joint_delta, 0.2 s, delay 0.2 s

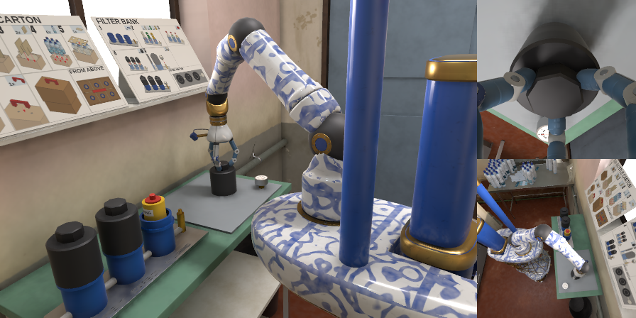R joints 4 44 -19 86 16 51 36, 570 -156 118, 1 -2 -100, 43 -90 2, 43, tips 0 -29 146, 24 15 146, -26 15 145. Torso joints 565. Base. Camera -276 679 541, 64 -70 -32, -75 -66 -5

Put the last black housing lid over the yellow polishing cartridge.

R480430509518465544450485t500524489i472482484m526484485 B500500500
